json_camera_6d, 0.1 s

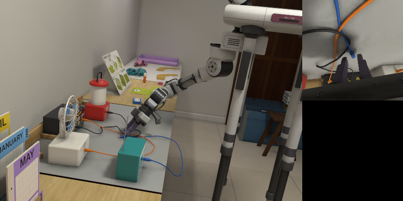R -115 148 1413, -67 75 2, 33 32 -89, 24. Base. Camera 1367, 11 -95 -28
{"arm": {"position": [-0.115, 0.148, 1.413], "rotation": [0.670, 0.585, 0.457, 0.330, 0.316, -0.889], "gripper": 0.024}, "base": [0.000, 0.000, 0.000]}

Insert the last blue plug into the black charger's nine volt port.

{"arm": {"position": [-0.119, 0.152, 1.412], "rotation": [0.669, 0.586, 0.457, 0.331, 0.316, -0.889], "gripper": 0.024}, "base": [0.000, 0.000, 0.000]}
